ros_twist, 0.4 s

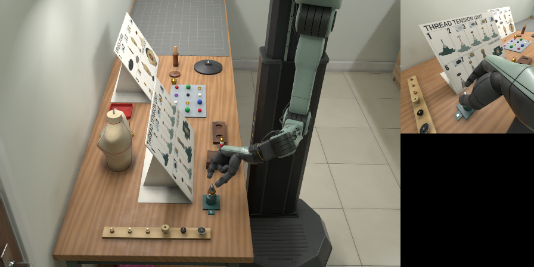R 365 -330 119, 33 -56 -76, -86 -51 0, 14, tips 19 33 149, 20 80 150, 8 52 89, -14 49 79. Base. Camera 1485 -431 1163, -79 3 -61, 3 100 2

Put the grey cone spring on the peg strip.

twist: {linear: {x: -0.003, y: -0.008, z: -0.078}, angular: {x: 0.00, y: -0.02, z: -0.01}}
gripper: {position: 0.014}
thumb: {thumb_x: 0.000, thumb_y: 0.000, thumb_z: 0.000}
index: {index_x: 0.000, index_y: 0.000, index_z: 0.000}
middle: {middle_x: 0.000, middle_y: 0.000, middle_z: 0.000}
ring: {ring_x: 0.000, ring_y: 0.000, ring_z: 0.000}
cmd_vel: {linear: {x: 0.000, y: 0.000}, angular: {z: 0.000}}
